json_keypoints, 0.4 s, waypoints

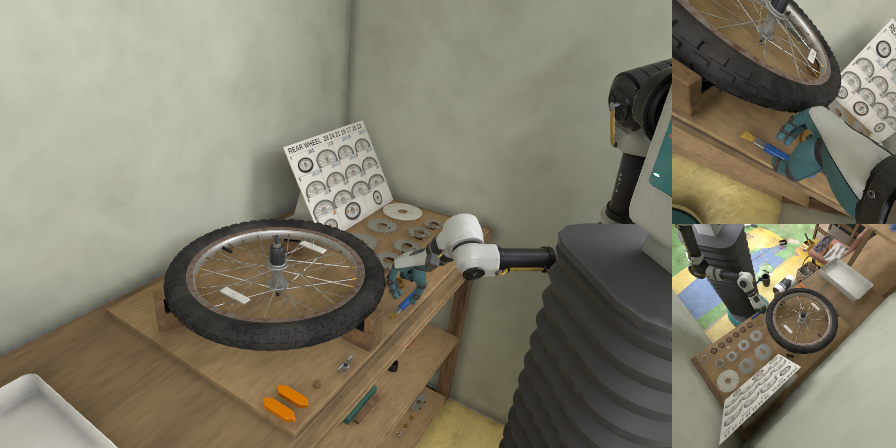R 335 -336 826, 1 0 -100, 79 -62 1, 25, tips 15 26 124, 23 67 126, 6 67 125, -10 40 66, -21 39 59. Base. Camera 561 584 1477, -5 -89 -45, -100 4 4
{"arm": {"points": [334.4, -336.0, 946.1, 317.2, -322.3, 826.0, 353.0, -350.3, 826.2], "thumb": [15.2, 26.4, 124.1], "index": [23.4, 67.1, 125.5], "middle": [6.0, 66.7, 125.1], "ring": [-9.5, 40.3, 65.8], "little": [-21.1, 39.0, 59.2]}, "base": [0.0, 0.0, 0.000]}

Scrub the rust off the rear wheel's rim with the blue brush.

{"arm": {"points": [333.7, -336.2, 927.0, 316.6, -322.6, 806.9, 352.4, -350.6, 807.2], "thumb": [15.2, 26.3, 124.1], "index": [23.6, 67.0, 124.7], "middle": [6.0, 66.8, 125.1], "ring": [-9.7, 40.4, 66.4], "little": [-20.9, 39.0, 59.3]}}
